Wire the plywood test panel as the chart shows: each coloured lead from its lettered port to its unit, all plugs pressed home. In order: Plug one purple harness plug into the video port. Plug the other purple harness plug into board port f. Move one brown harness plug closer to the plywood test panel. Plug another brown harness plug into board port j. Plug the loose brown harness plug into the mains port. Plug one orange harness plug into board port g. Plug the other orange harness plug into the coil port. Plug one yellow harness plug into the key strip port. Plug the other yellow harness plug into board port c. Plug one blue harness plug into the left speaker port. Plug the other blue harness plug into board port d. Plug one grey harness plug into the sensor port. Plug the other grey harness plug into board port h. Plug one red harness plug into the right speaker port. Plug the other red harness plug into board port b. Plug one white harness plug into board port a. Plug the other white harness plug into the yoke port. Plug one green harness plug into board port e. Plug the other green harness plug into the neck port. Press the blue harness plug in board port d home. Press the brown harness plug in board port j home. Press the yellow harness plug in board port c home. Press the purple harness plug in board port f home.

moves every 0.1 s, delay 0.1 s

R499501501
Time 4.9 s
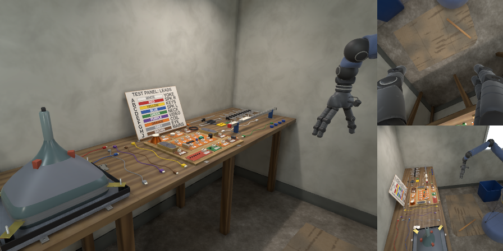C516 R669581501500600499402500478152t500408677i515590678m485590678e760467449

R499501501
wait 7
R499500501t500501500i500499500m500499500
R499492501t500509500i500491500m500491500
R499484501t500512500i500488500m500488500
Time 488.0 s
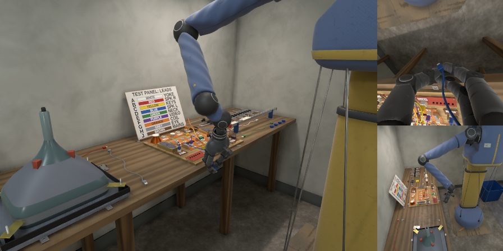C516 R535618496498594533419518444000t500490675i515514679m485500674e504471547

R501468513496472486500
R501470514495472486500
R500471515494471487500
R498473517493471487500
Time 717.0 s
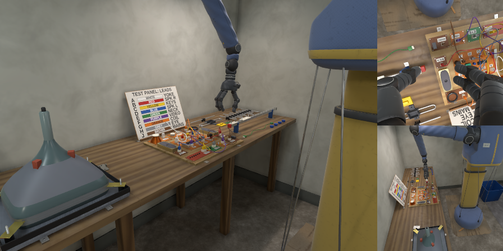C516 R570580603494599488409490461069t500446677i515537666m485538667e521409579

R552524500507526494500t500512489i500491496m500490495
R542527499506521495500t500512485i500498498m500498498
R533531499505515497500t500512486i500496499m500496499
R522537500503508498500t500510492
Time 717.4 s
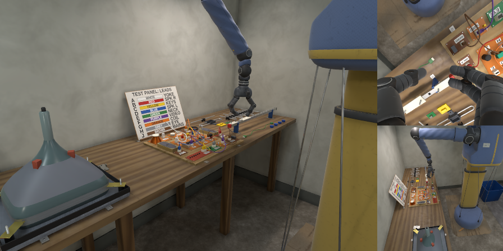C516 R590591603499600498400499494044t500462664i515529660m485529660e525422584

R514542500501503499500t500507497
R507542499t500505499
R504539498501500500500t500497503i500497499m500497499
R502529499t500502500i500500501m500500501
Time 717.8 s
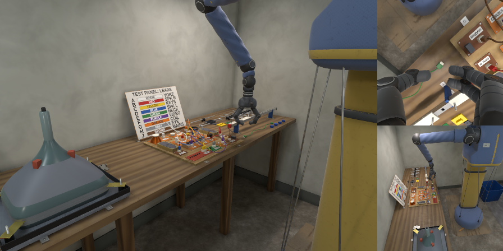C516 R595608603500600499400500499033t500471658i515526660m485526660e531437587

R501519499
R500509499i500501501m500501501
hold
R500500499
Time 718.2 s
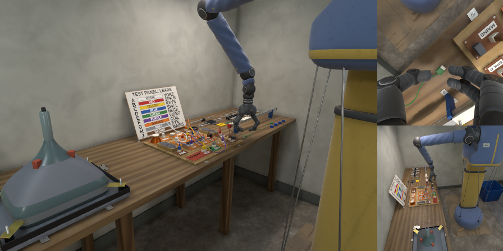C516 R595615603500600500400500499031t500472658i515526660m485526660e532441588

hold
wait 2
R500505500
R500511501500501500500
R500518501
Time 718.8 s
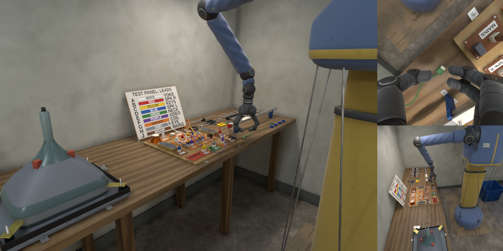C516 R595616603500600500400500499031t500472658i515526660m485526660e533442588

R500521501500501501500
R500518501501501501500
R500511500501501500500
R500504500
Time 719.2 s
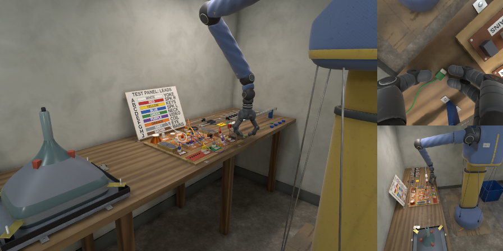C516 R595623604500600500400500501031t500472658i515526660m485526660e535448588

hold
hold
R500501499
hold
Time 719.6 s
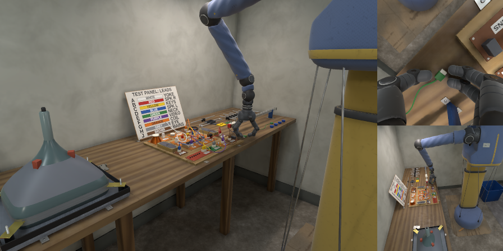C516 R595624604500600500400500501031t500472658i515526660m485526660e535448588

hold
R500500498
R499501498
hold
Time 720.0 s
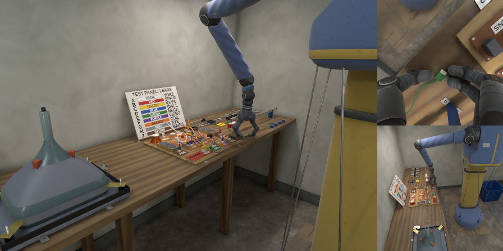C516 R595624604500600500400500501031t500472658i515526660m485526660e535448588

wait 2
R501501499
R501503499
R500506499
R500507499
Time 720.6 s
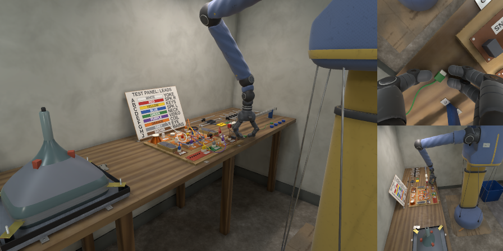C516 R595625604500600500400500501031t500472658i515526660m485526660e535449588

R500506499
R500500499
hold
hold
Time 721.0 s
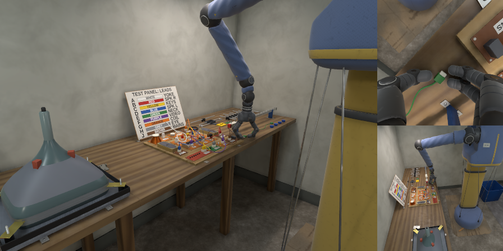C516 R595625604500600500400500501031t500472658i515526660m485526660e535449588

hold
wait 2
Rt500505500i500495500m500495500
hold
Ri500495500m500495500
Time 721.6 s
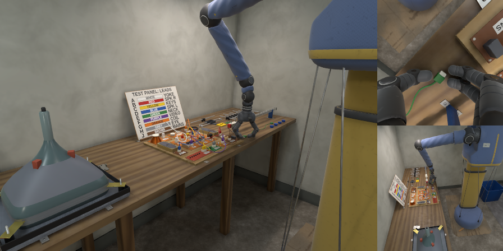C516 R595626604500600500400500501026t500475658i515524660m485524660e535449588

Rt500503500i500495500m500495500
Ri500495500m500495500
Rt500503500i500495500m500495500
Rt500503500i500495500m500495500
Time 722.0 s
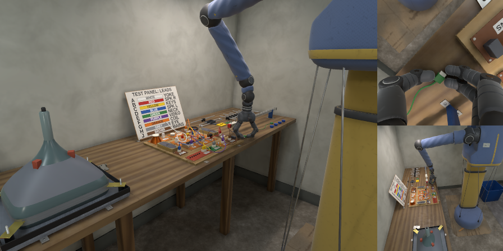C516 R595626604500600500400500501017t500478658i515518660m485518660e535449588

Rt500504500i500495500m500495500
Rt500499500i500495500m500500499
R501501500i500495500m500500499
Ri500495500
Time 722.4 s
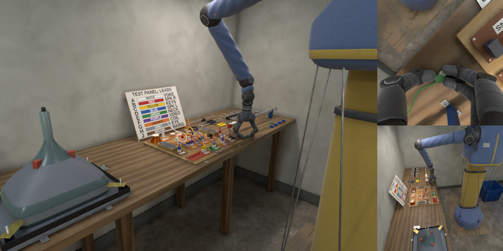C516 R595626604500600500400500501012t500479659i515512660m485517660e535449588

R501501499t500501500i500498500
R500502499t500503499i500500499m500498499
Rt500506498i500499498m500496498
Rm500496499
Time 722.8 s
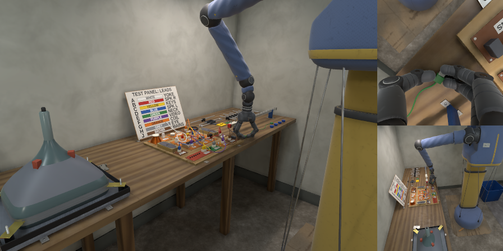C516 R595626604500600500400500501010t500480658i515510659m485516660e535449588

Rt500504499
Ri500499500
hold
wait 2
R500499499t500505498i500498499m500495498
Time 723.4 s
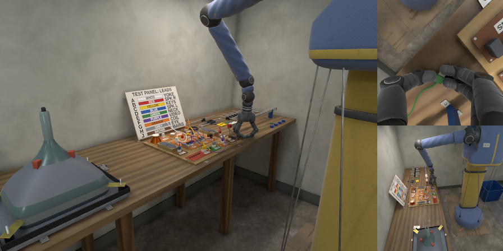C516 R595626604500600500400500501009t500481658i515508659m485516660e535449588

R500495499m500494498
R500486499i500498500
R500476499i500499501
R501463499i500500501
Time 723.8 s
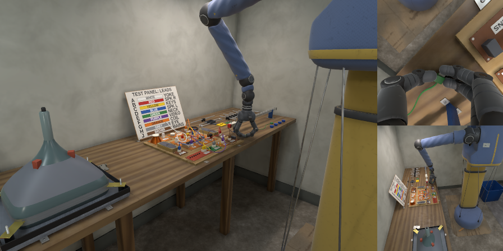C516 R595622604500600500400500501007t500482658i515507658m485517660e534445588

R501454500
R500447500
R500445499t500505498i500499500m500493497
R500443498499500501500i500499499
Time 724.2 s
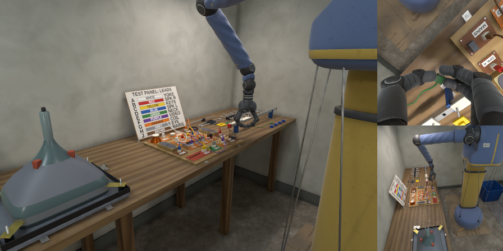C516 R595602604500600501400500501007t500482658i515507659m485517661e528429586

R500443498499500502500
R500443499500500502500t500506497i500498499m500491496
R499443498500500503500i500499500
R499443498500500503500
